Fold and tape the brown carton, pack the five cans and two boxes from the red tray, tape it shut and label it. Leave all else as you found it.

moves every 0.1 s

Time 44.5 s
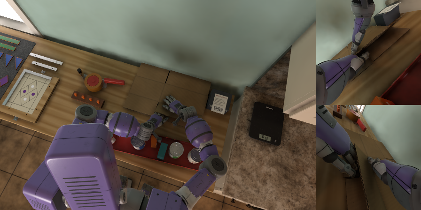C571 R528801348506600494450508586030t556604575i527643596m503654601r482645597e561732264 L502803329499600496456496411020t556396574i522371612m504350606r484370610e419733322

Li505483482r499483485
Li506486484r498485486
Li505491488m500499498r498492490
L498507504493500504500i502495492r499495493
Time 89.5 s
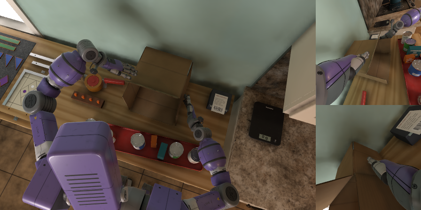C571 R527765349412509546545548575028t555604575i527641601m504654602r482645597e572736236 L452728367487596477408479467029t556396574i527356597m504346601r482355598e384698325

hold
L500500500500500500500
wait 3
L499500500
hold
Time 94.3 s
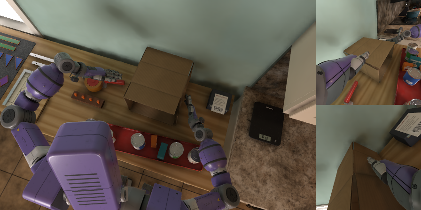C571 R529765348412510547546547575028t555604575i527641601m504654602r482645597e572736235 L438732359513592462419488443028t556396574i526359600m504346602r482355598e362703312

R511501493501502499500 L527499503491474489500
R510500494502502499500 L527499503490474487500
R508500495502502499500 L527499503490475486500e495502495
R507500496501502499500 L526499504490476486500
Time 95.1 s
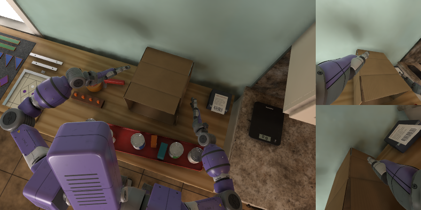C571 R536766345416511553552543574028t555604575i527641601m504654602r482645597e573735229 L462729362573560467469485406028t556396574i526359600m504346602r482355598e360706309

R505500497502502498500 L524498503486480482500
R505500497 L524498503487481481500
R506501496501501499500 L523498502486482480500
R507500496501502499500 L523497502486483479500
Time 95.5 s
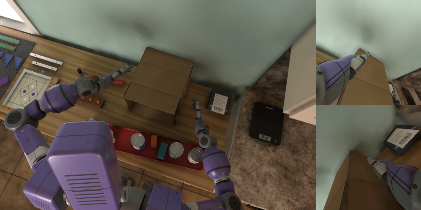C571 R539766343417512555554540574028t555604575i527641601m504654602r482645597e573735227 L473727363593532480489472405028t556396574i526359600m504346602r482355598e362710309

R507500495501502499500 L524498502485484478500
R506500496501502499500 L518498502488488483500
L508499502494494491500
R501500500
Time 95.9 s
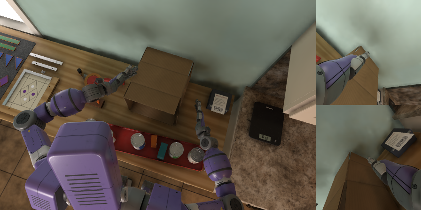C571 R541766342418512557556539573028t555604575i527641601m504654602r482645597e574734225 L479726364599511490495461408028t556396574i526359600m504346602r482355598e365718310

hold
hold
L500500500 B501502500
B503509500
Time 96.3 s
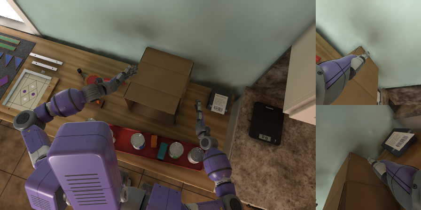C571 R540766342418512557556539573028t555604575i527641601m504654602r482645597e574734225 L479726365599511490495461408028t556396574i526359600m504346602r482355598e365718310

B506518500
B509524499
B509525499
B508521499
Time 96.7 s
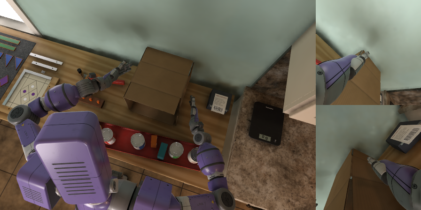C571 R532766349418512557556539573028t555604575i527641601m504654602r482645597e566734231 L470726371599510490495461408028t556396574i526359600m504346602r482355598e358718316

B504512500
hold
hold
hold
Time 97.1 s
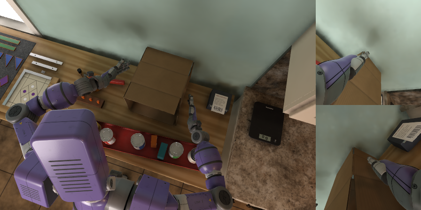C571 R531766350418512557556539573028t555604575i527641601m504654602r482645597e564734233 L470726372599511490495461408028t556396574i526359600m504346602r482355598e355718318

hold
hold
hold
hold
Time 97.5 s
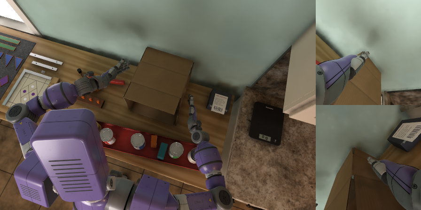C571 R531766350418512557556539573028t555604575i527641601m504654602r482645597e564734233 L469726372599511490495461408028t556396574i526359600m504346602r482355598e355718318

L500519500
R501500500 L499539500
L497550501
L495549502
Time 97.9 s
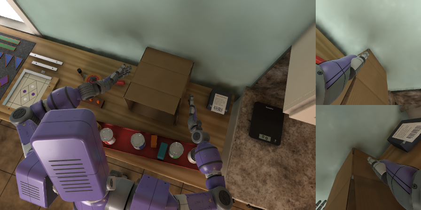C571 R531766350419512557556539573028t555604575i527641601m504654602r482645597e564734232 L469741372599510490495461408028t556396574i526359600m504346602r482355598e356724316

R501500500 L495549501500499501500
L497549500
L503548499
R501499500500499501500 L508543498
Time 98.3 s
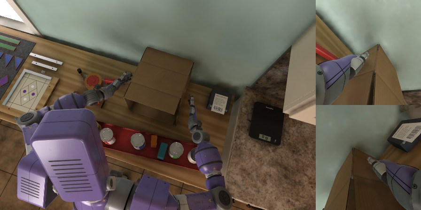C571 R531766350418512557556539573028t555604575i527641601m504654602r482645597e564735232 L469761372599511491496461408028t556396574i526359600m504346602r482355598e359733313

L507528498
hold
hold
hold
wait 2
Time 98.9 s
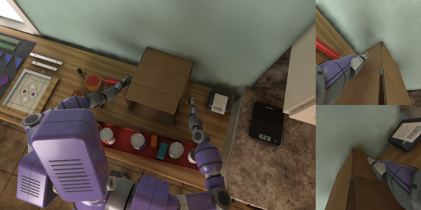C571 R532766350418511556555540573028t555604575i527641601m504654602r482645597e563736232 L470766372599511491496461408028t556396574i526359600m504346602r482355598e361737312

R499499500
R499498499 L501500501
hold
hold
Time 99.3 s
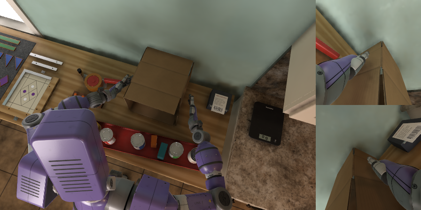C571 R531765349418511556555539573028t555604575i527641601m504654602r482645597e564735232 L470766372599511491496461408028t556396574i526359600m504346602r482355598e362737312

hold
R490500504 L506500498
R482500507e505490513 L512500495
R482500507e503492512 L513500495
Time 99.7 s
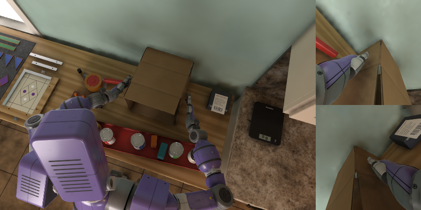C571 R527765351418511556555540573028t555604575i527641601m504654602r482645597e564733235 L473766371599511491496461408028t556396574i526359600m504346602r482355598e363739312

R486500505e500499508 L511499496
R489500504e496507503 L510500497
R492500503e495511500 L509501497
R494500501500500500500i500502497e496508500 Lm500503503e504502501
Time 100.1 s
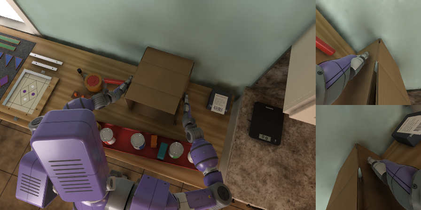C571 R524765353419512557556539573030t555604575i527643598m504655600r482645597e563735236 L476766370599512492497461408030t556396574i527357597m505345601r482355598e366743311

R495498501r500499501 L504499497i500499498m500503503
R495490501i500501498m500498503 L503491497i500499498m500502502
R495482500499499501500i500501498r501499502 L503482498498501500500m500501500
R494474499495498503500i500501498 L501473498495501501500i501499497r500499499
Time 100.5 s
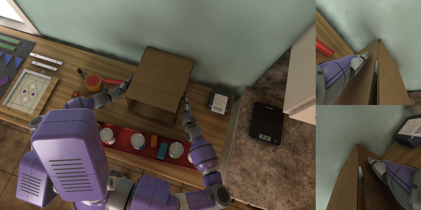C571 R523761353419512557557541572031t555604575i526643597m504655600r482645597e563736235 L477761370599513493498459409030t556396574i526356597m504345600r482355597e366742311

R493471499491498504500i500500497m501499501 L500471497490502502500m501502502r500499498e492472517
R493468499487498505500m501498501 L499469497486502504500i501499497m501502502e492465520
R492468499484498506500i501498499m501498502 L497468498484501505500i501500498r500500499e494465519
R493466500483498507500i501498501m501496504 L497467497483501506500i501499496r500502502
